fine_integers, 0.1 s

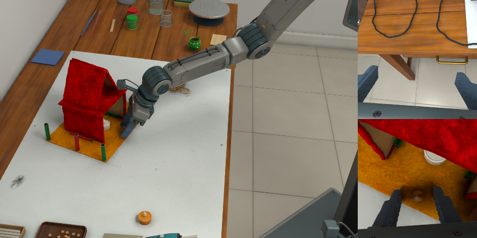R 591 -529 784, 41 -26 -87, -54 -84 0, 45. L 705 250 952, 60 -33 -73, -67 -71 -23, 110. Camera 1249 515 1812, -50 -60 -62, -78 62 4
59059,-52932,78359,27929,-8213,7244,4534,70530,24961,95217,26200,-11723,11225,11000

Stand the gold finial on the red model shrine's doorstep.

58431,-52445,79190,27927,-8217,7249,4534,70538,24943,95214,26194,-11721,11243,11000
